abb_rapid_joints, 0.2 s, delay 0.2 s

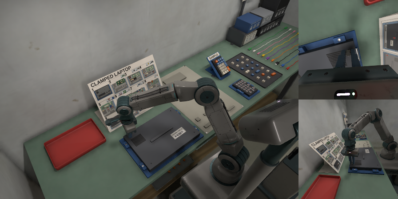R joints -13 29 41 88 -19 70 -25, 448 356 67, 0 0 -100, 99 -13 0, 14. Torso joints 326. Base. Camera -131 597 986, 57 -37 -73, -56 -83 -2
MoveAbsJ [-13.5,28.7,41.3,88.3,-19.5,70.5,-24.7], vmax, fine, tool0;
g_MoveTo 14.5;
Set_torso [326.4];
Set_base [0.0,0.0,0.0];

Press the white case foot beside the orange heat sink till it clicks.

MoveAbsJ [-13.6,29.0,41.1,88.8,-19.7,69.7,-24.5], vmax, fine, tool0;
g_MoveTo 0.4;
Set_base [0.1,0.0,0.0];
